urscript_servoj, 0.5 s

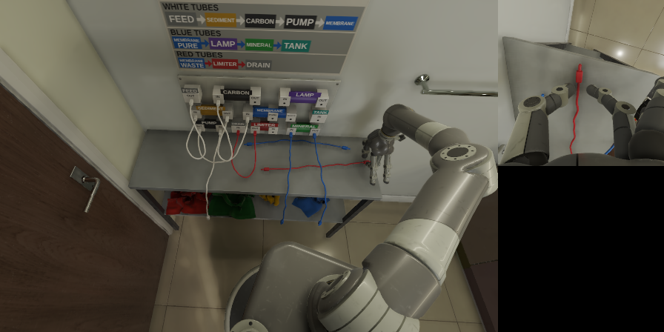R joints 28 85 43 56 143 -66 3, 749 -104 827, 0 0 -100, -87 -50 0, 20, tips 0 -23 176, 30 125 156, 0 20 178, -30 125 156. Torso joints 917. Base. Head 22 60. Camera 1 182 1769, 47 19 -86, 37 -93 0
servoj([0.4889, 1.4870, 0.7444, 0.9801, 2.4945, -1.1453, 0.0544])
rq_move(222)
set_thumb([0.000, -0.023, 0.176])
set_index([0.030, 0.125, 0.156])
set_middle([0.000, 0.020, 0.178])
set_ring([-0.030, 0.125, 0.156])
set_torso([0.917])
set_base([0.000, 0.000, 0.0000])
set_head([0.3825, 1.0436])

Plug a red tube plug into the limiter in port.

servoj([0.4625, 1.5598, 0.7392, 0.8792, 2.4960, -1.1459, 0.0431])
rq_move(234)
set_thumb([0.000, -0.019, 0.176])
set_index([0.030, 0.126, 0.156])
set_middle([0.000, 0.016, 0.178])
set_base([0.000, 0.000, 0.0001])
